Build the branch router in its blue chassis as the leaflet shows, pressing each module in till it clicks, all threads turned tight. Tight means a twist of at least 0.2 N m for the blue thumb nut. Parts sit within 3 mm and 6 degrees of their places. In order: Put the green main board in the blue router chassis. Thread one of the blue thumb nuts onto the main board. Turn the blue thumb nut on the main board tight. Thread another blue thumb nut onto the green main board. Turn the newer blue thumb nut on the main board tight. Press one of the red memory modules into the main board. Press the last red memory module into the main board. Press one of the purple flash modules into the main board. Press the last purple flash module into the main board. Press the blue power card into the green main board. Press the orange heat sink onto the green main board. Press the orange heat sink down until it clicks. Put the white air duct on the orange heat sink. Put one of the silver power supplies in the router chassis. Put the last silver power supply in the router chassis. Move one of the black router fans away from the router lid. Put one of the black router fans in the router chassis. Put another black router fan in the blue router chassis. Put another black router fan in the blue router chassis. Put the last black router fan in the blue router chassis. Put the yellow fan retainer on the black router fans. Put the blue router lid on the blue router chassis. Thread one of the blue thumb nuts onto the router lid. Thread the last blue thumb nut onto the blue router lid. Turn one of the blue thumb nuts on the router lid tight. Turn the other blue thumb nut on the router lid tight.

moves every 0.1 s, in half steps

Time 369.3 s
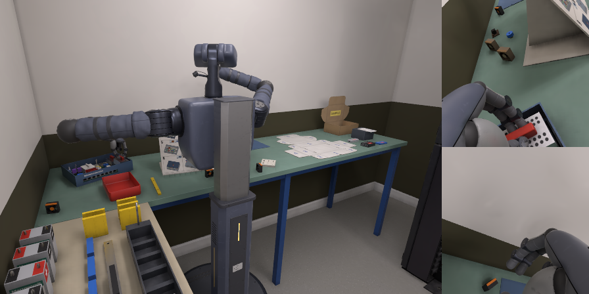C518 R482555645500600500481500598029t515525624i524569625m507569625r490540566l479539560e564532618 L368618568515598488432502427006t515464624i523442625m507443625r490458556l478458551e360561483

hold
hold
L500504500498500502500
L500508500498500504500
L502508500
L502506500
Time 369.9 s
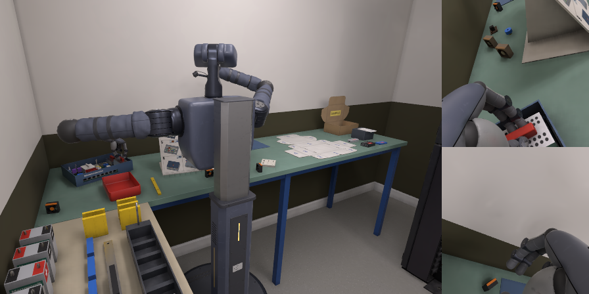C518 R482555645500600500481500598029t515525624i524569625m507569625r490540566l479539560e564532618 L368620568514598487432500427006t515464624i523442625m507443625r490458556l478458551e360561483

L500506500
L500504500
L504502500
L508500501
hold
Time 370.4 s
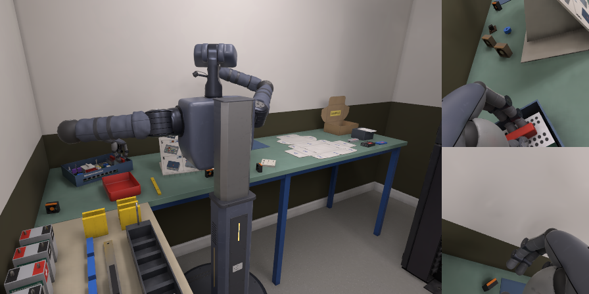C518 R482555645500600500481500598029t515525624i524569625m507569625r490540566l479539560e564532618 L369621568514598487432500427006t515464624i523442625m507443625r490458556l478458551e360562483

hold
L498500498500500494500
L496504498503500490500
L494506500503500488500
L494506500503500490500
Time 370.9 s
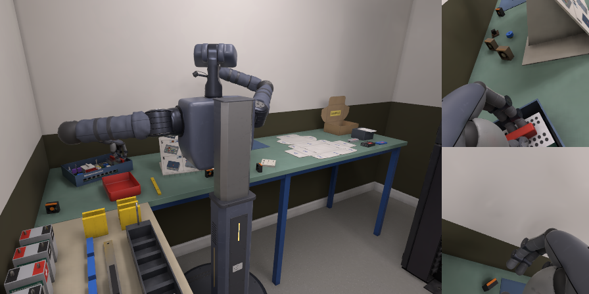C518 R482555645500600500481500598029t515525624i524569625m507569625r490540566l479539560e564532618 L368622568520597489432506427006t515464624i523442625m507443625r490458556l478458551e360563483

L496506500500500494500
L496506498
L498508498t501479492
L500508498
L500506500
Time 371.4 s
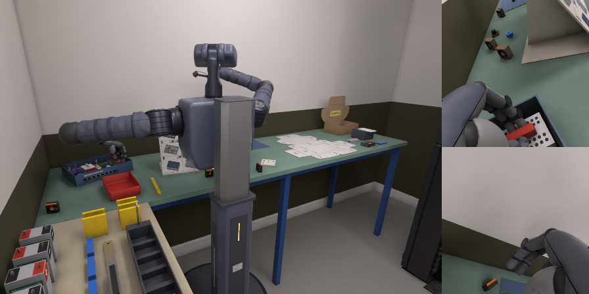C518 R482555645500600500481500598029t515525624i524569625m507569625r490540566l479539560e564532618 L368624568522597489432507427006t515464624i523442625m507443625r490458556l478458551e360564484

hold
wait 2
Lt503468484i498515494m498517491l500500501
Lt505458475i496521490m498522487
L500508500t505457474
L500514500m499522487
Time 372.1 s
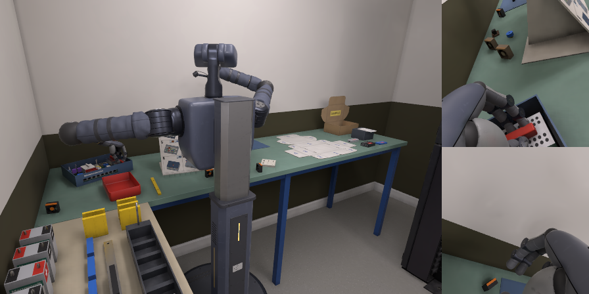C518 R482555645500600500481500598029t515525624i524569625m507569625r490540566l479539560e564532618 L368624568522597489432507427005t516464624i528444624m506443625r490457556l478458551e360564484

L500520498t505457474i492519491l500500499
L500528498
L500534498
L500538498t505457473i492520491r500499500
L500540498
